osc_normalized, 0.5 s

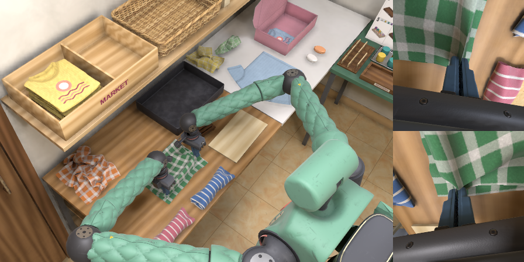R 684 -146 847, -23 -2 -97, 97 9 -23, 3. L 641 96 847, -22 -2 -98, -97 -8 22, 2. Base. Camera -25 700 2474, 39 -46 -80, -73 -68 4

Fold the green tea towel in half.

[0.021, -0.001, -0.119, 0.011, -0.158, 0.003, 0.96, 0.022, -0.003, -0.123, 0.015, -0.146, 0.000, 0.99, 0.000, 0.000, 0.000]
